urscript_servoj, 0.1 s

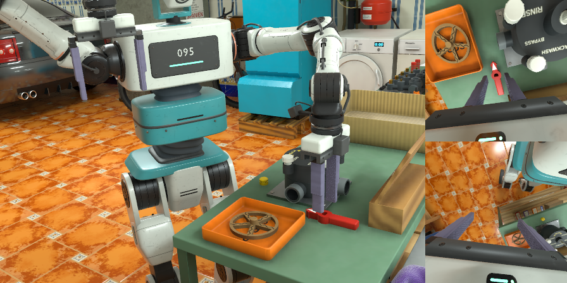R joints -9 132 45 121 -39 91 -128, 290 -234 308, 0 0 -100, 0 100 0, 128. L joints 99 15 -115 57 110 -76 62, 594 137 49, 0 0 -100, -41 91 0, 48. Torso joints 360. Camera 1325 -416 528, -87 35 -34, 40 91 -7
servoj([-0.1491, 2.2956, 0.7862, 2.1174, -0.6790, 1.5865, -2.2297]) # right
rq_move(0) # right
servoj([1.7266, 0.2590, -2.0075, 0.9952, 1.9265, -1.3296, 1.0842]) # left
rq_move(159) # left
set_torso([0.360])

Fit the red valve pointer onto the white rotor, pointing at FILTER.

servoj([1.7226, 0.2577, -2.0111, 0.9973, 1.9235, -1.3236, 1.1720]) # left
